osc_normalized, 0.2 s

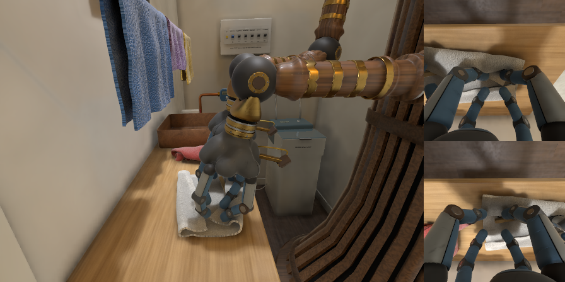R 521 81 894, 21 0 -98, 69 71 15, 50, tips 0 -35 179, 34 -1 179, 0 35 179, -35 0 179. L 541 239 890, 27 0 -96, -68 70 -19, 38, tips 0 29 178, 28 0 178, 0 -28 178, -28 0 178. Base. Camera 534 632 1202, 3 -93 -36, -100 -2 -3

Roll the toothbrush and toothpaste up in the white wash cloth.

[0.071, 0.000, 0.001, 0.001, -0.012, 0.000, 0.49, 0.000, 0.000, 0.000, 0.000, 0.000, 0.000, 0.000, 0.000, 0.000, 0.000, 0.000, 0.000, 0.000, 0.000, 0.000, 0.000, 0.000, 0.000, 0.61, 0.000, 0.000, 0.000, 0.000, 0.000, 0.000, 0.000, 0.000, 0.000, 0.000, 0.000, 0.000, 0.000, 0.000, 0.000]
